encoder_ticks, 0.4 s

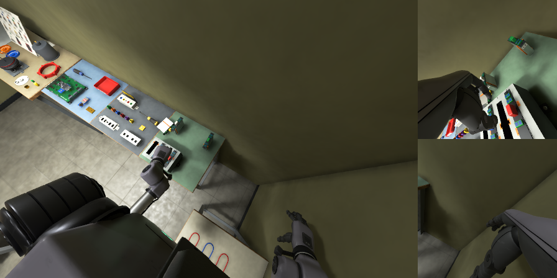R joints -38 22 142 6 -65 19, 285 -313 1120, 0 0 -100, 100 0 0, 96, tips 15 -12 123, 26 105 124, 5 106 125, -16 106 122, -40 102 103. L joints -43 2 116 -39 -41 30, 236 357 1016, 0 37 -93, -98 -20 -9, 21, tips 15 -21 124, 23 -71 125, 5 -43 74, -11 -40 66, -27 -38 59. Torso joints 722. Base. Camera 206 32 1809, 30 21 -93, 57 -82 0
1612,2295,3659,2116,1304,2259,96,15,-12,123,26,105,124,5,106,125,-16,106,122,-40,102,103,1563,2068,3372,1600,1579,2386,21,15,-21,124,23,-71,125,5,-43,74,-11,-40,66,-27,-38,59,722,0,0,2048

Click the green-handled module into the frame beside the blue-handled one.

1613,2286,3659,2114,1302,2252,96,15,-12,123,26,105,124,5,106,125,-16,106,122,-40,102,103,1561,2073,3373,1602,1579,2389,21,14,-21,124,23,-71,125,5,-43,73,-12,-40,66,-27,-38,59,722,-50,61,1949
